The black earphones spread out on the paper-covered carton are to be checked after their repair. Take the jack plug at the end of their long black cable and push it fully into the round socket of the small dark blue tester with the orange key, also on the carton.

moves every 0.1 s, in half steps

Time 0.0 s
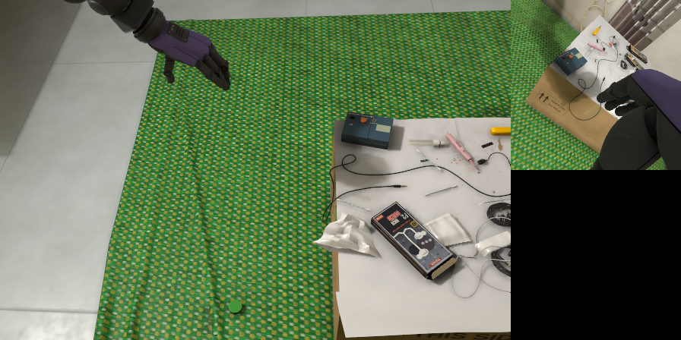C553 R459666433500600500600500491093t515490622i521603619m504605623r487605619l472601598e433586493

hold
Rm500499500
Ri498500500m500485501r500493502l500498501
Ri496500500m500461494r500464501l501481507
Ri495500500m501442477r501442485l504457503
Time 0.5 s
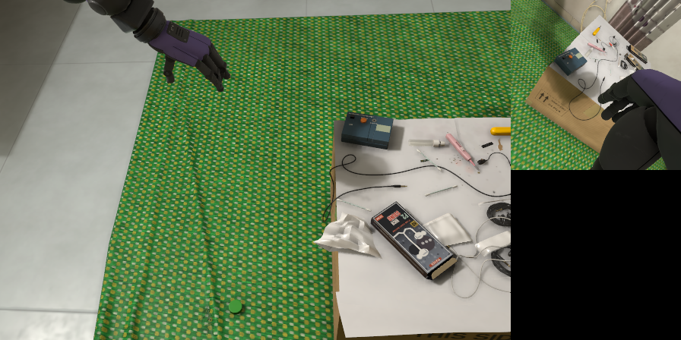C553 R459666433500600500600500491086t515490622i518603619m504578621r487583623l472590603e433586493

Rm502449466r503439464l509440482
Rm502471471r504462462l509452467
Rr503484472
Rm501497493l503493484
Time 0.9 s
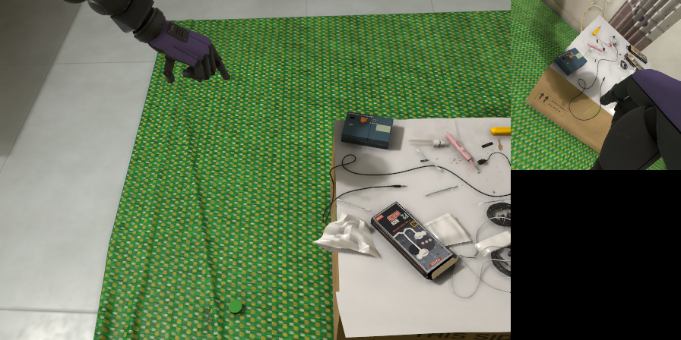C553 R459666433500600500600500491065t515490622i516603619m506537589r491532582l481534574e433586493

hold
Rr500499498l501499498 B500497500
Rr500500498 B500490500
B500479500
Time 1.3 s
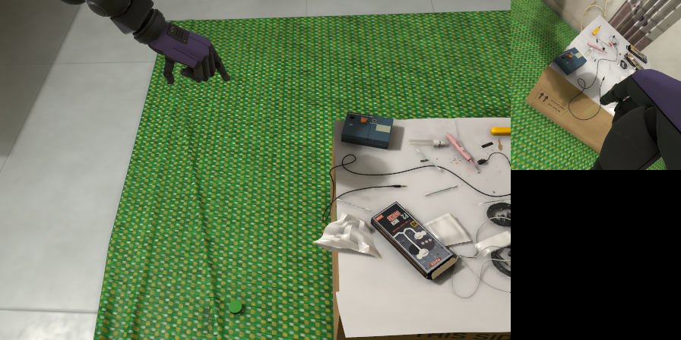C553 R459666431500600501600500491065t515490622i516603619m507536587r491531579l481532571e433586492

B500467500
B500457500
B501448499
B501441499
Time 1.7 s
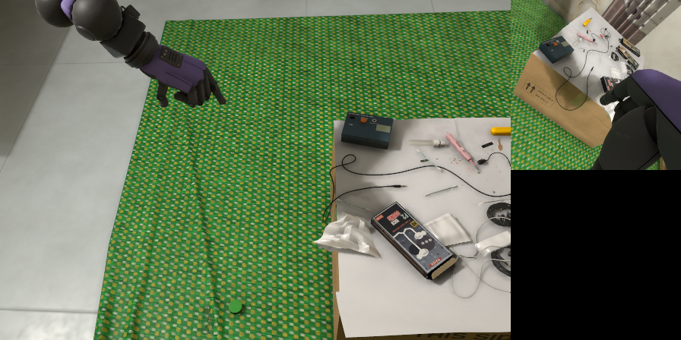C553 R457666413500600500600500491065t515490622i516603619m507536587r492532578l481532571e432586476

B500434499
B500430500
B501427500
B501426500
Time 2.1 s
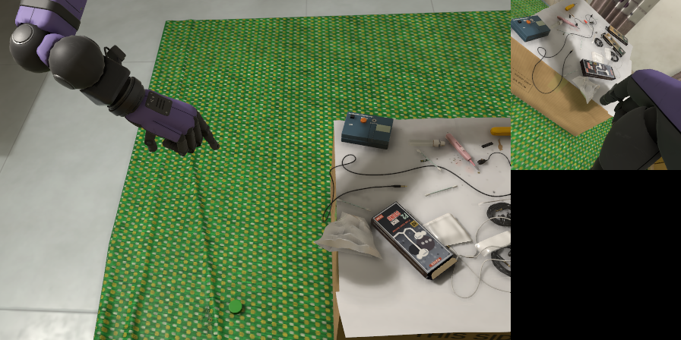C553 R455666384500600500600500491065t515490622i516603619m507536587r492532578l481532571e430586449

B501427499
B501430499
B500434500
B500440500
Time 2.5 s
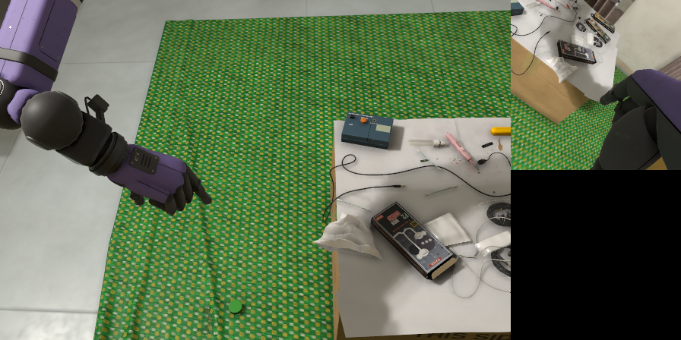C553 R453666356500600500600500491065t515490622i516603619m507536587r492532578l481532571e428586420

B501447500
B501456499
B500465500
B500476500
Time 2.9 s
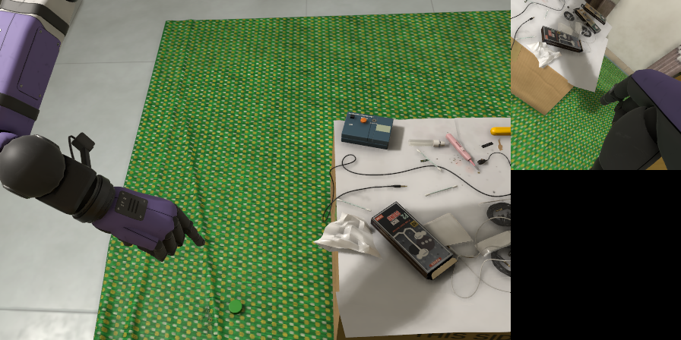C553 R451666339500600500600500491065t515490622i516603619m507536587r492532578l481532571e426586402

B500488500
hold
hold
hold
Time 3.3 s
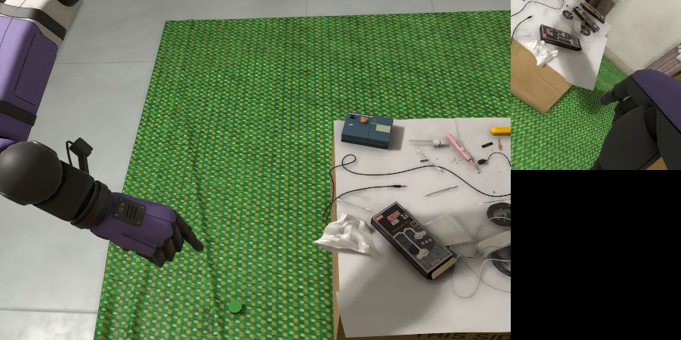C553 R452666338500600501600500491065t515490622i516603619m507536587r492532578l481532571e426586399

hold
hold
hold
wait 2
R500506500e500506500
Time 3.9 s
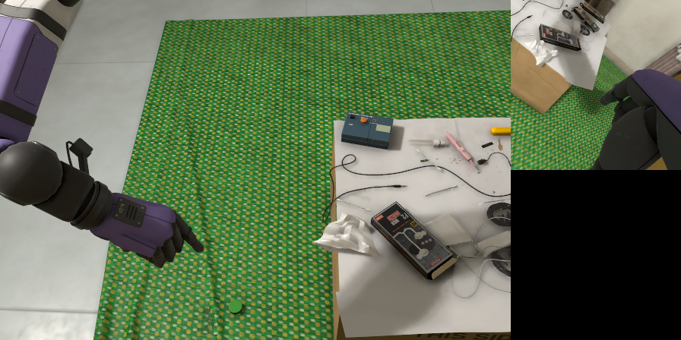C553 R452666338500600500600500491065t515490622i516603619m507536587r492532578l481532571e426586399

R500518500e500518500
R500530500e500532500
R500540500e500542500
R500550500e500546500
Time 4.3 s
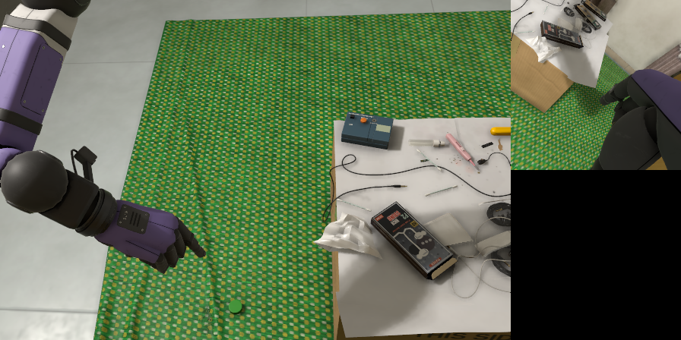C553 R451671338500600500600500491065t515490622i516603619m507536587r492532578l481532571e426591399

R500560500e500546500
R500556500e500544500
R500548500e500544500
R500542500e500544500
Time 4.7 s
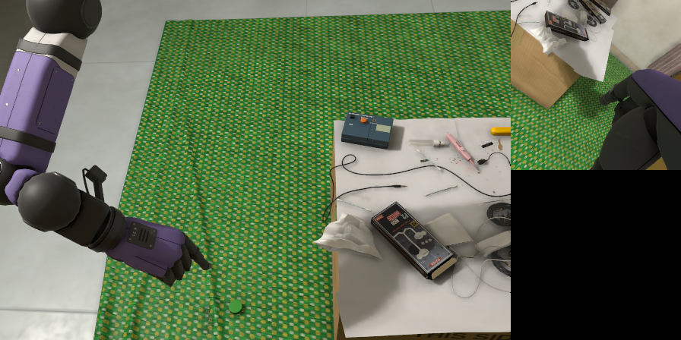C553 R452682338500600500600500491065t515490622i516603619m507536587r492532578l481532571e426600398

R500542500e501544502
R500544500e500544500
R500542500e500544500
R500544500e500544500
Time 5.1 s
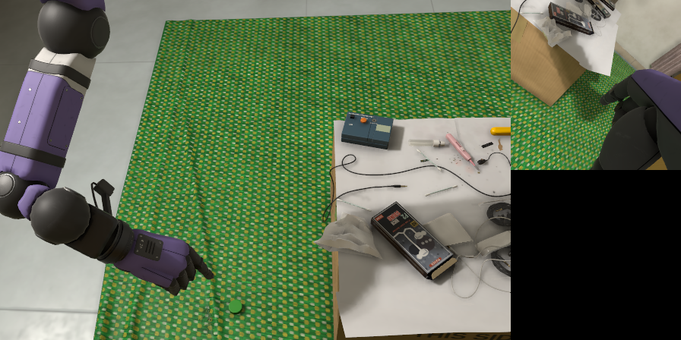C553 R452691338500600501600500491065t515490622i516603619m507536587r492532578l481532571e426609399

R500544500e500544500
R500542500e500544500
R500540500e500544500
R500544500e500544500
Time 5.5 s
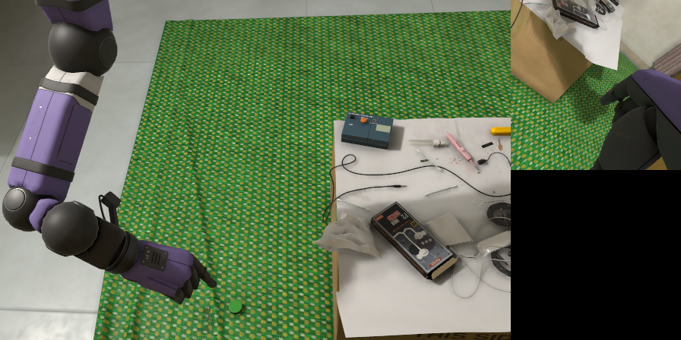C553 R452699338500600500600500491065t515490622i516603619m507536587r492532578l481532571e426618399

R500546500e500544500
R500544500e500544500
R500542500e500544500
R500540500e500544500
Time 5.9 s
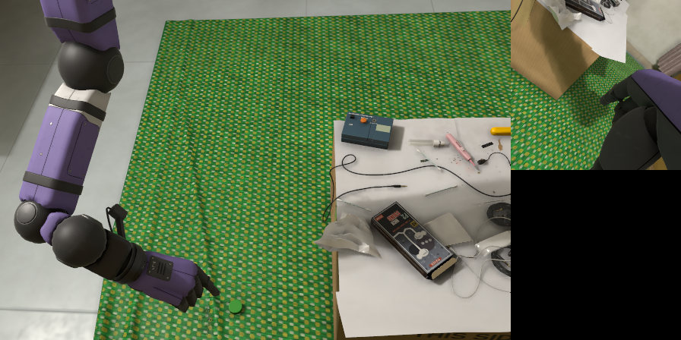C553 R452708338500600500600500491065t515490622i516603619m507536587r492532578l481532571e426627399

R500536500e501544502
R500526500e501538502
Re500522500
hold
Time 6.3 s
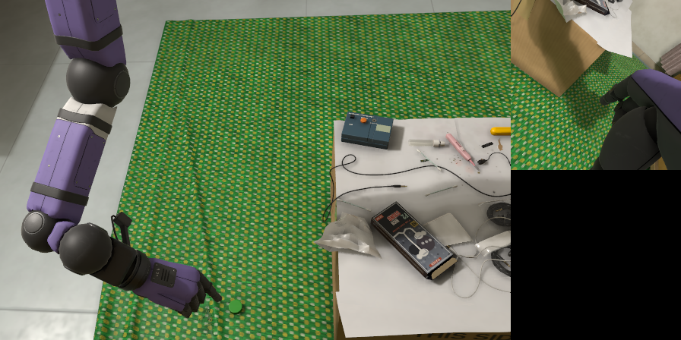C553 R452714338500600500600500491065t515490622i516603619m507536587r492532578l481532571e426634399

hold
R500502500
hold
hold
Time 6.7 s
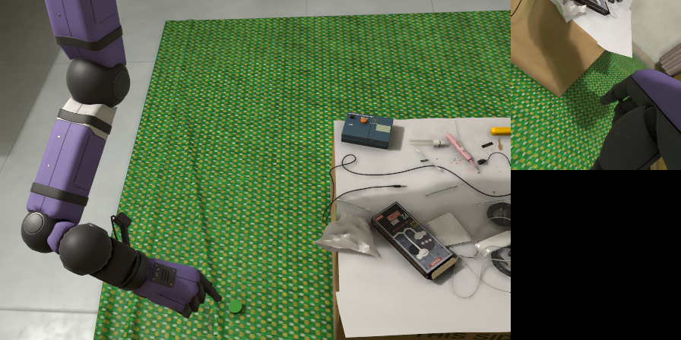C553 R451714338500600500600500491065t515490622i516603619m507536587r492532578l481532571e426634399

R519500513502506499500t500507500i499494502
R542498524505512496500t500512500i499489503
R568496541509520495500t500512500i499489503
R581496549511524494500t500509498i500490499
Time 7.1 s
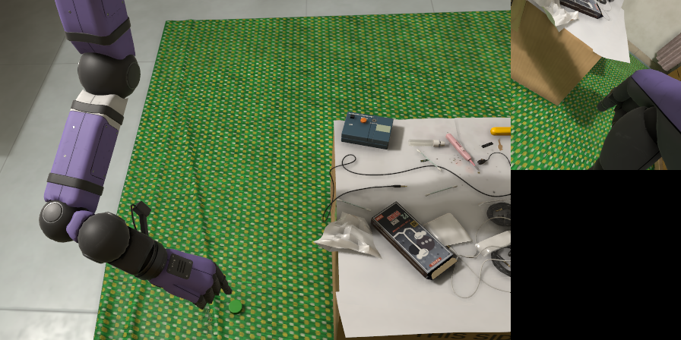C553 R461713343502600505598499481048t515502622i515592622m507536587r492532578l481532571e429635405

R589494553511526494500t500510490i500488488
R592494556513528494500t500511486i501488483
R594494556512528492500t501511487i502491486
R592494556512528492500t501512490i502490493
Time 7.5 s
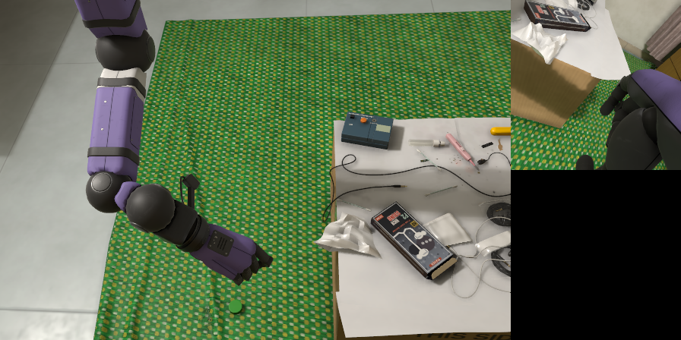C553 R479712354508599513593498463027t516515608i516578606m507536587r492532578l481532571e433636420

R592494556510528492500t502511495i502490499
R592494556510530492500t501511497i501488499
R594494556512530492500t501511499i501493499
R592494556512528492500t500504499i500496498m500500499r500499499l501500499
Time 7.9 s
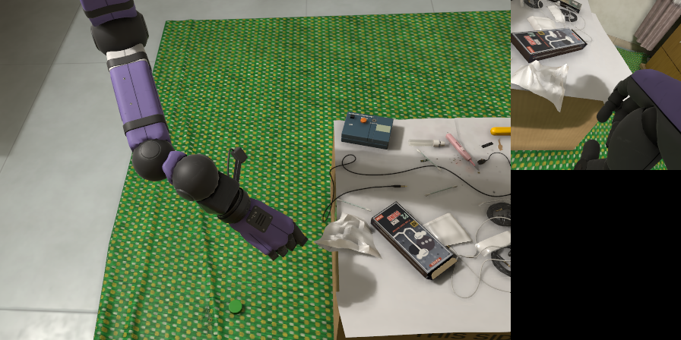C553 R498710366515597519583498445007t517529604i518566605m507536586r492532578l481532571e429635431

R591494555510528492500t500498500i500497500m499500500r500500499l501500500
R589494555510528492500t500499500i500497500m500500501
R589494555510528492500t500501500m500500501
R589494553512528492500t500504500
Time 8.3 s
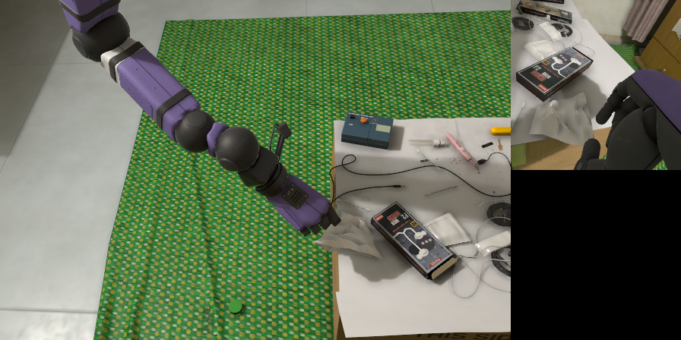C553 R516709376523595522571500430006t517529604i518563605m506536587r492532578l482532571e421635430

R591494555512528492500t500502499i500498499
R592494556512528492500t501507497i502492496m500499497r500499497l501500498
R595494560512528492500t500501500i500499500m499500500r499500500l501500500
R592496558513528494500t500501501i499502501m500500501l500500501
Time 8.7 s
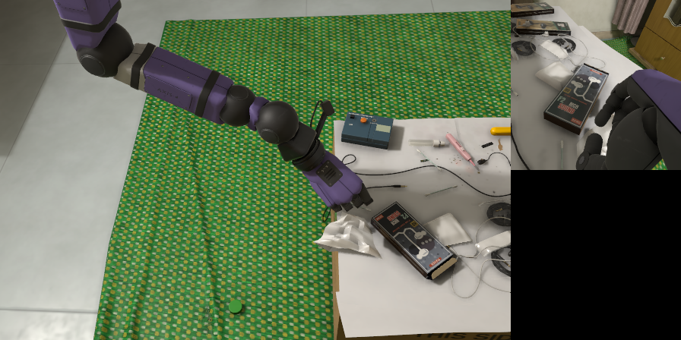C553 R535708387532591525556503417000t518533603i519560603m506536586r491531577l482532570e424636421

R587502554511524494500r500500501
R579510548509520495500
R565524540506514498500
R552536531504508499500
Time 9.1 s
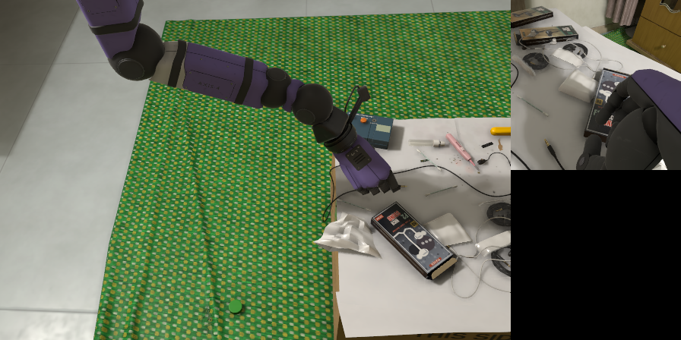C553 R550711396538589526545506411001t517533604i518563604m506536587r491531578l481532571e438636418

R538540521
R525536513
R513522506
hold
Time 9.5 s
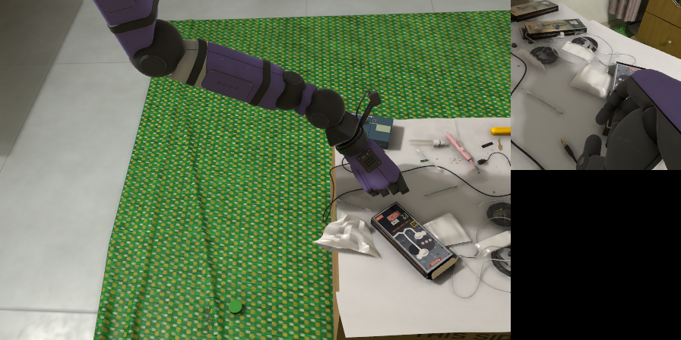C553 R555717399538589526545506411001t518533604i518563604m506536587r491531578l481532571e447635418

hold
hold
R503508503500504500500
R507518508500508500500
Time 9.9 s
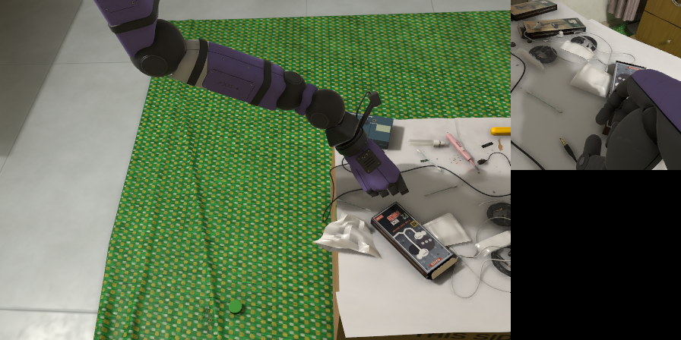C553 R555718399539589525543506410001t518533604i518563604m506536587r491531578l481532571e448635418

R511528513498510501500
R511532515498512501500
R509536516498514501500
R511536515500514500500
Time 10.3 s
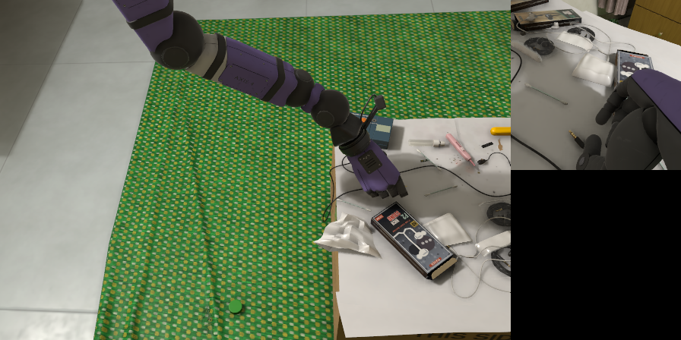C553 R557725401541589521535505407001t518533604i518563604m506536587r491531578l481532571e456633420

R509530514500512500500
R508522510500510500500
R504512505
R501506502
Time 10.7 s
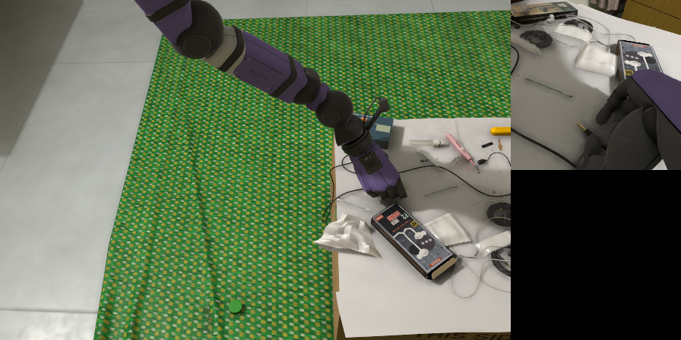C553 R559729403542589518530505405001t518533604i518563604m506536587r491531578l481532571e465631423

hold
hold
hold
hold
R503508501
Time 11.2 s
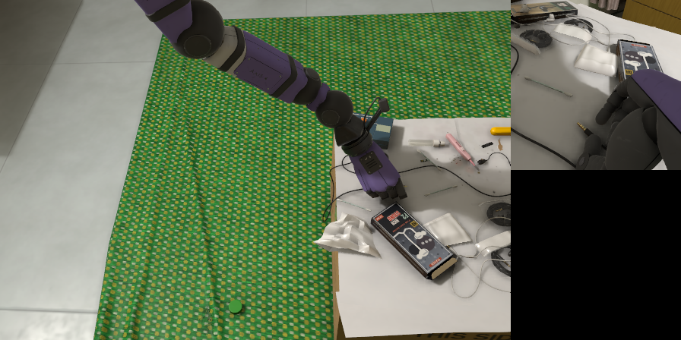C553 R558729403542589518530505405001t518533604i518563604m506536587r491531578l481532571e465630423

R503516501
R505520503
R503516501
R500510500
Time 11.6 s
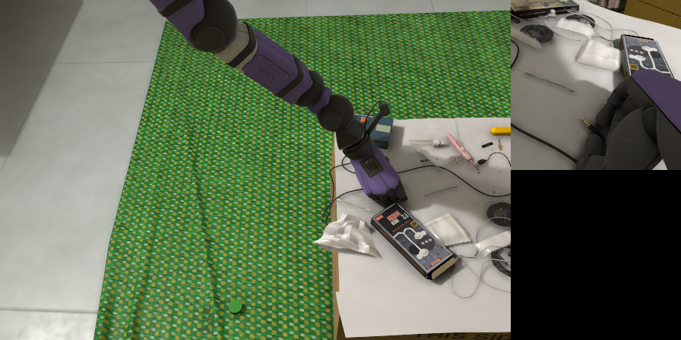C553 R559732403542589518530505405001t518533604i519562603m506536587r491531578l481532571e471628424

Ri500501501
hold
hold
R496508501i499503502
R494510502t500504500i500498501
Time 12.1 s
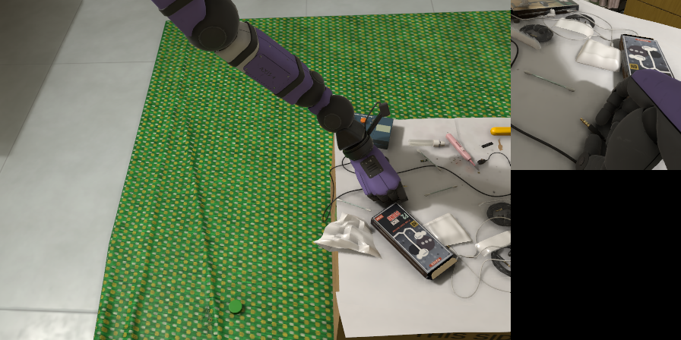C553 R559732403542589518530505405001t518533603i519561603m506536587r491531578l481532571e472628424

R494510502t500505500i500497501
hold
Ri500497501
Rt499502501i500497500
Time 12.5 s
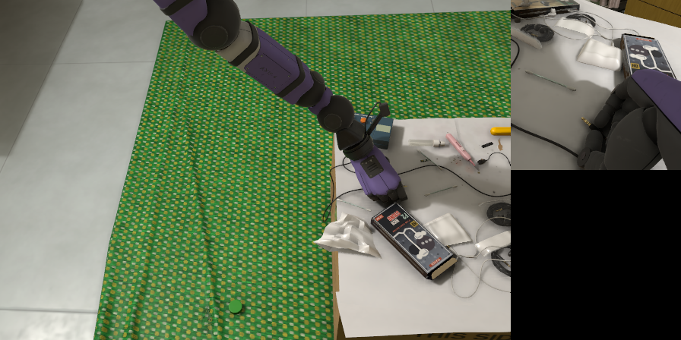C553 R560732403542589518530505405000t519537603i519557602m506536587r491531578l481532571e472627424

Rt499502501i500497500
Rt499503501i501497500
Rt499503502i501497500
Ri500496500
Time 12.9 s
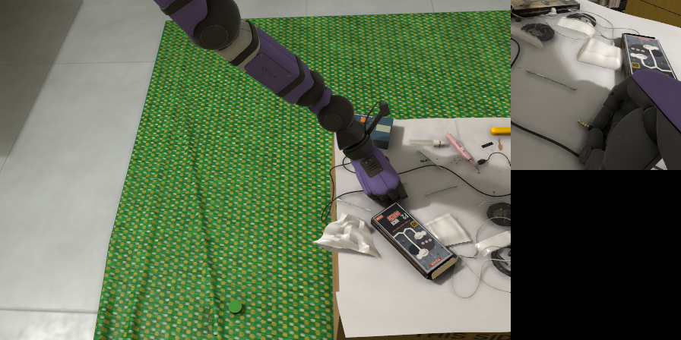C553 R559732404542589518530505405000t519539603i520554603m506536587r491531578l481532571e473627424

Rt499502500i500498499m500500499r500500499l501500499
Rt499504498i500496497m500499496r500499496l501500497
Ri501496497m500498496l502499496
Rt499506498i501494496m500498496r500499496l502499496
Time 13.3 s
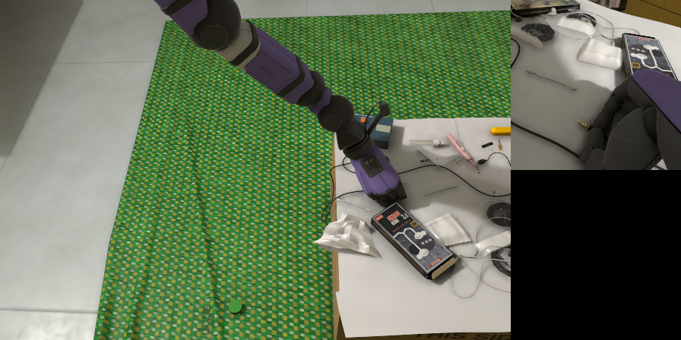C553 R560732404542589518530505405000t519539602i520554602m507535584r492531575l482531567e473627424

Rt499507498m500498496r500499496l502499496
Ri502493496m500498496r500499496l501499496
Rt500508497i502492495m500499496r500499496l501500497
Rm500499496r500499496l501500497
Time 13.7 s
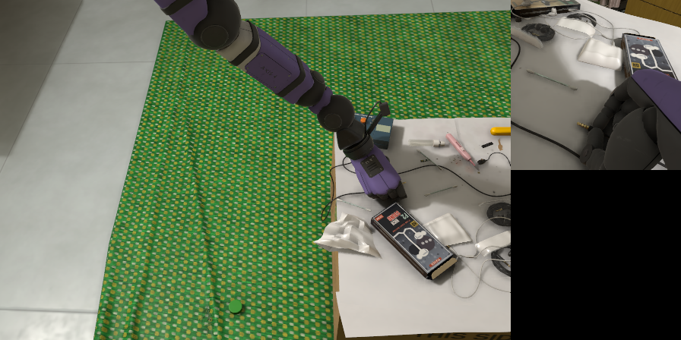C553 R560732404542589519530505405000t519539602i520553602m507533579r492529571l483530563e473627424

Rt500509496i502492494m500499496r500499496l501500497
Rm500499496r500499496l501500497
R492504496t500510495i502491493m500499496r500499496
R492496496t500511495i502490493m500500497r500500497l500501499
R492486496t501512494l500501501
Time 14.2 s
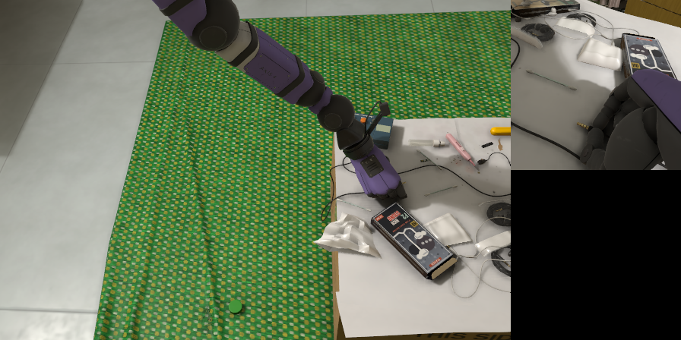C553 R559732404542589518530506405000t518540603i520553602m507532574r492528567l483530559e471628424

R495476497498500501500t501512493i502489492m500501499l500501501
R500470500t501510494i502491494m500501498r500500497l501500500
R503470501t500507495i501493495m500500498l501500499
R500476500m500500498
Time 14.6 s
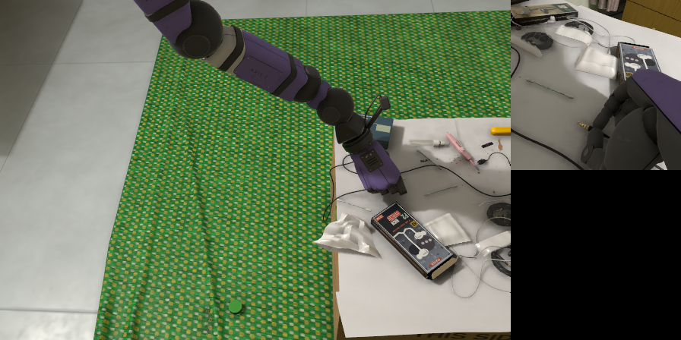C553 R559727403541589518530505405000t518540603i520553603m507533572r492528566l483531558e464631423

Rr499500497l500500499
Rm500500499
hold
hold
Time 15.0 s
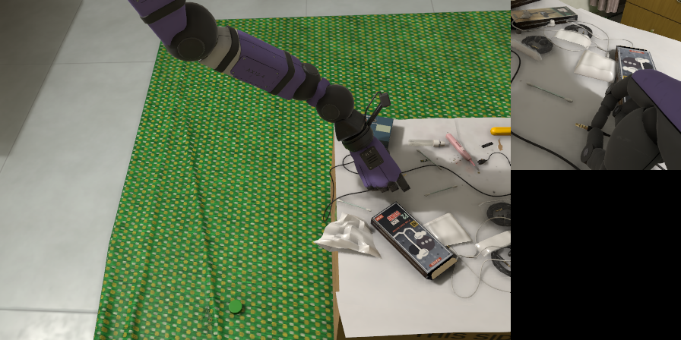C553 R559725403541589518530505405000t518540603i521553603m507533570r492528564l483531557e462631423

hold
R499492504496494499500
R499484511489488499500
R497476518481480500500
R497472522477474501500t501508495
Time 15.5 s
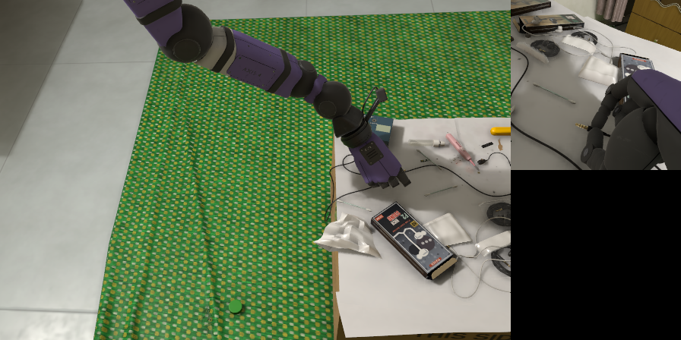C553 R558723405540590515537499407000t518540603i521553603m507533570r492528564l483531557e459632423

R499468523475470500500
R497468524473470500500
R497468524473470500500
R498468526473470500500
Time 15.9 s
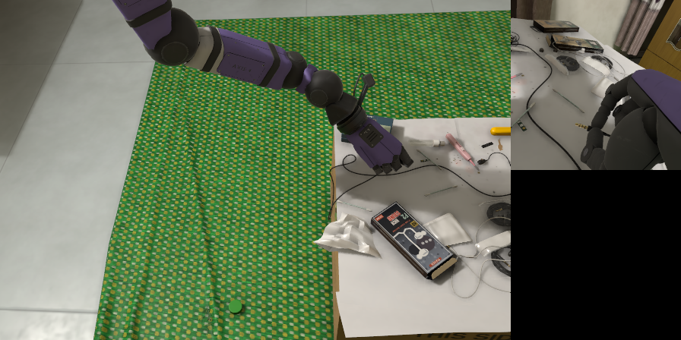C553 R558716409537593506556483419000t518540603i521553603m507533570r492528564l483531557e453634423

R498470526475470500500
R497472524475470500500
R497476524473470500500
R497482524473470500500
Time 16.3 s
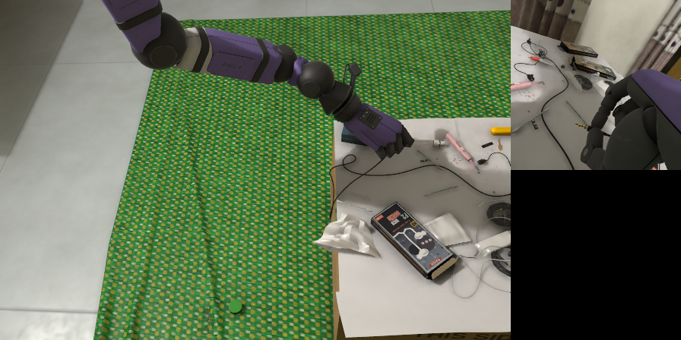C553 R557711414536593497571470437000t518540603i521553603m507533570r492528564l483531557e447635423

R497490524473470500500
R497496524475468500500
R497498524475468500500
R497498524475470500500
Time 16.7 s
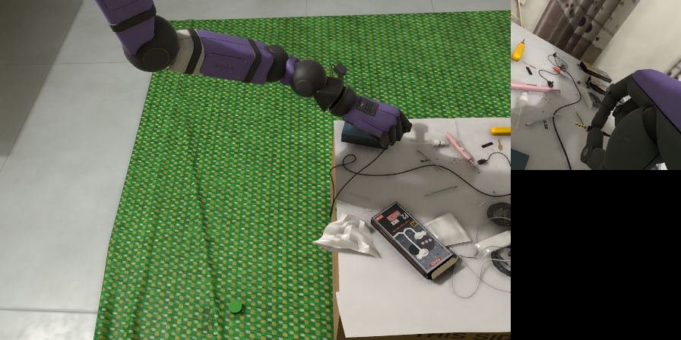C553 R557709418537592488583461460000t518540603i521553603m507533570r492528564l483531557e444636422

R497498524473470500500
R497498524473470500500
R497498524475470500500t502508495i500493496
R495498525475470500500
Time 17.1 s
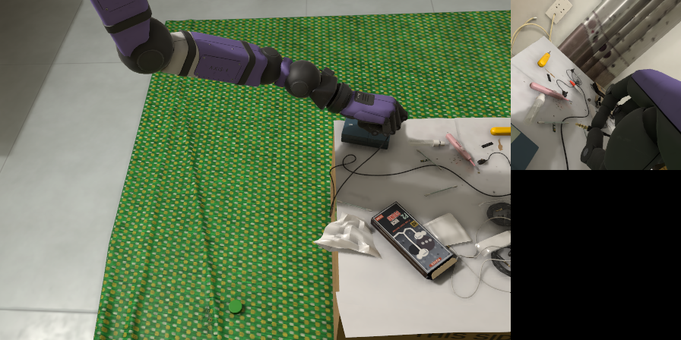C553 R557708423540589479589456486000t518540603i521553603m507533570r492528564l483531557e441636421

R495500523475470500500
R495500525473468500500
R497498524473468500500
R497498524473470500500
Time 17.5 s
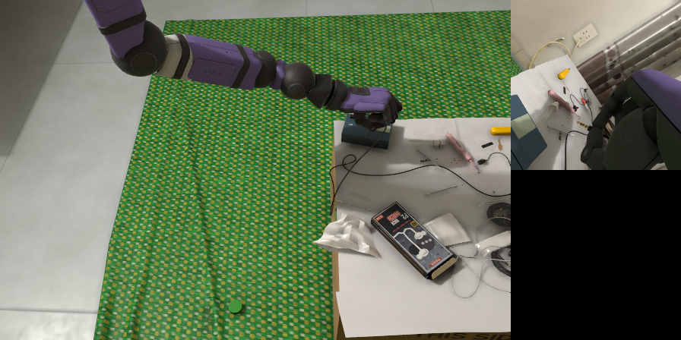C553 R556708428545585472589457514000t518540603i520553603m507532570r492528564l483531557e439636420

R497498522475470500500i501494496
R497498522475470500500
R496498520475470500500
R497498522473470500500
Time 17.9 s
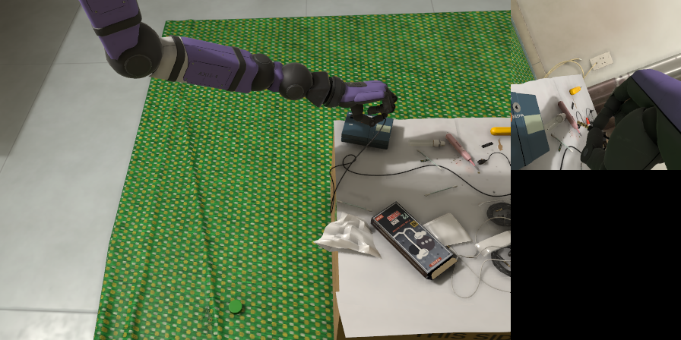C553 R556708432551579467584462539000t518540603i520553603m507532570r492528564l483531557e437636419

R495500523473470502500
R495500523473468502500
R495498523475468500500
R497498522475470500500
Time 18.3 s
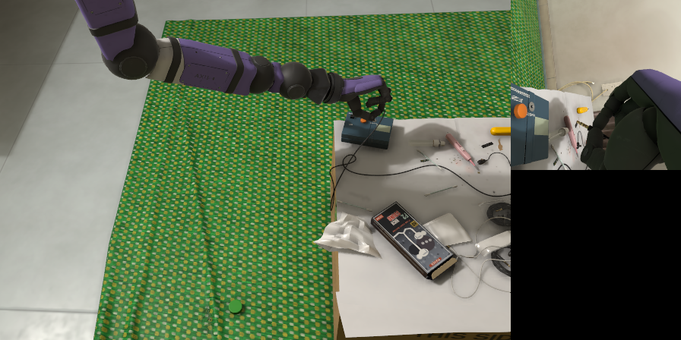C553 R555707436558573464573472563000t518540603i520553603m507532570r492528564l483531557e435636419

R497500522475470500500
R497498522473470502500
R497498522473470500500
R496498520473470500500
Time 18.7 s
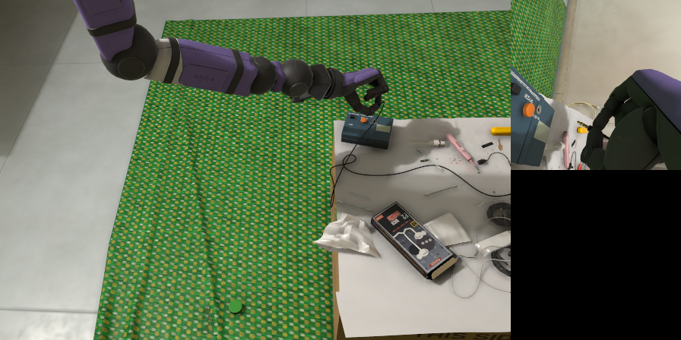C553 R555706441565567464558486580000t518540603i520553603m507532570r492528564l483531557e435636419

R497500522475470500500
R498498520477472501500
R497498516480476502500
R497498511484482501500
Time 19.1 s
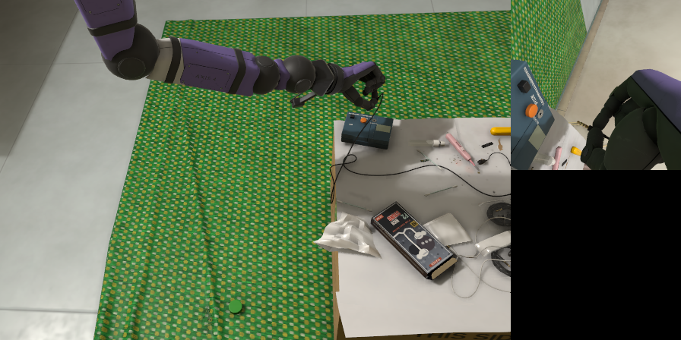C553 R554706445571562467541501591000t518540603i520553603m507532570r492528564l483531557e436636419

R498500507492490501500
Rt502509494
R500500500500498500500
R500500500
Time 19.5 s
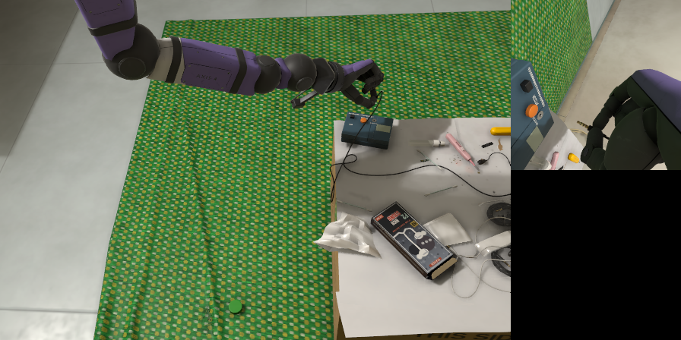C553 R554706446573560468537504593000t518540603i520553603m507532570r492528564l483531557e436636419

hold
hold
R500506500498496501500
R502512499494488500500
